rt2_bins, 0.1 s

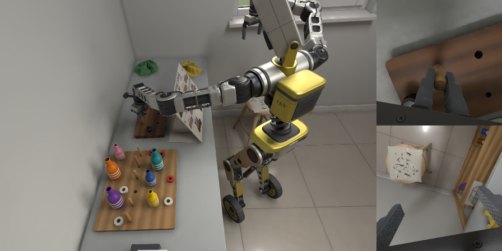R 498 -239 362, 0 0 -100, 0 100 0, 110. L 481 555 98, 18 11 -98, 51 -86 0, 15. Base. Camera -506 743 1003, 62 -31 -73, -49 -87 -5

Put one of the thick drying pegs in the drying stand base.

0 128 128 128 128 128 128 0 128 128 128 128 128 128 189 128 128 128
